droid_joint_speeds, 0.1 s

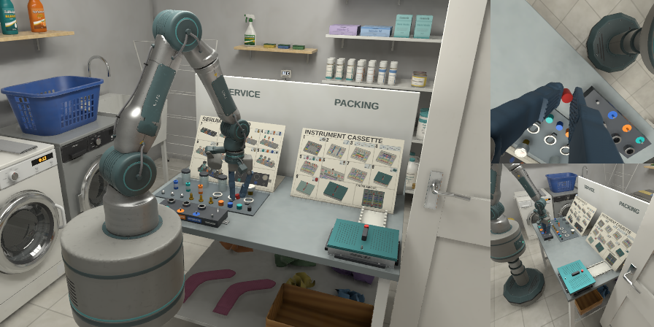R joints -7 20 133 0 26 -56, 416 45 137, 1 1 -100, -88 47 -1, 15. Torso joints 267. Base. Camera -292 -1077 786, 52 77 -37, 84 -55 2

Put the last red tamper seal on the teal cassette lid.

[0.00, 0.00, 0.00, 0.00, 0.00, 0.00, 0.87, 0.000, 0.150, -0.198, -0.16]
